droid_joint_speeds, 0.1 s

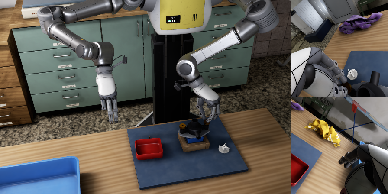R joints 36 82 -37 110 -118 58 -139, 577 -380 223, 0 0 -100, 100 0 0, 104, tips 9 -10 133, 26 112 135, 7 113 135, -11 43 72. L joints 93 22 -106 104 69 -90 157, 600 1 149, 0 0 -100, -64 -77 0, 8, tips 17 -39 135, 26 -62 136, 7 -64 137, -11 -43 71. Torso joints 741. Base. Camera 1642 -367 1061, -80 9 -59, 13 99 -3

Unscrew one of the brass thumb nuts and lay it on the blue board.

[0.07, 0.06, 0.04, 0.00, 0.14, 0.06, -0.06, 0.00, 0.000, 0.000, 0.000, 0.000, 0.000, 0.000, 0.000, 0.000, 0.000, 0.000, 0.000, 0.000, 0.17, 0.53, -0.45, 0.59, -1.32, 1.06, -1.39, 0.93, 0.000, 0.000, 0.000, 0.000, 0.000, 0.000, 0.000, 0.000, 0.000, 0.000, 0.000, 0.000, -0.065, 0.000, 0.000, 0.00]
